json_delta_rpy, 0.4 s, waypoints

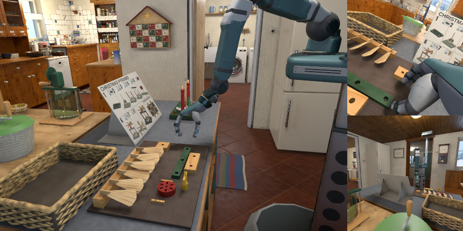R 449 401 81, -10 33 -94, 95 32 1, 46, tips 15 16 124, 21 77 126, 4 78 125. Base. Camera -15 1165 479, 54 -77 -34, -83 -56 -3

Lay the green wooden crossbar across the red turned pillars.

{"arm": {"position": {"x": -13.9, "y": 25.6, "z": -21.2}, "rotation": {"roll": 1.9, "pitch": 1.3, "yaw": 0.3}, "thumb": {"thumb_x": 0.0, "thumb_y": -0.1, "thumb_z": -0.3}, "index": {"index_x": 0.0, "index_y": -0.4, "index_z": 0.0}, "middle": {"middle_x": 0.0, "middle_y": -0.6, "middle_z": 0.2}}}
